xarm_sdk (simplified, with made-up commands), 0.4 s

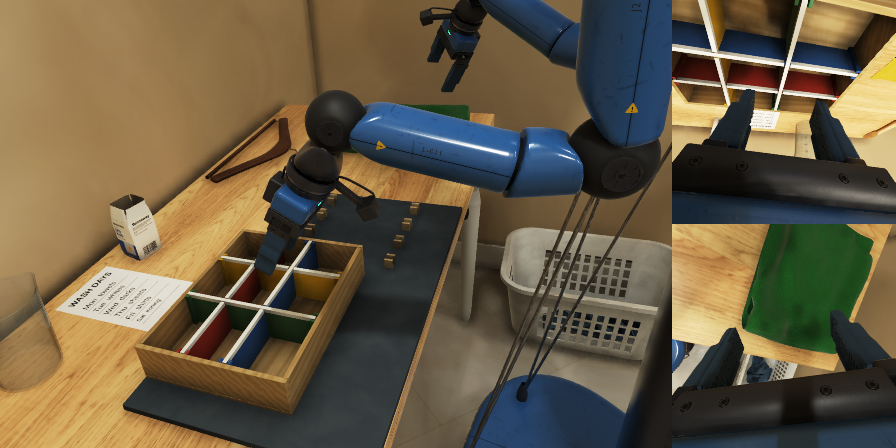R 456 -375 231, 44 -18 -88, 59 -68 44, 94. L 448 340 182, 45 15 -88, -17 98 9, 60. Base. Camera 31 833 616, 45 -72 -53, -87 -49 -9
right.set_servo_cartesian([456.2, -374.6, 230.8, 153.6, -11.2, 46.2])
right.set_gripper_position(850)
left.set_servo_cartesian([447.9, 340.1, 182.1, 174.5, 27.6, -173.0])
left.set_gripper_position(544)
base.move(0.0, 0.0, 0.0)

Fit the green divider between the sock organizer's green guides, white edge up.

finish()
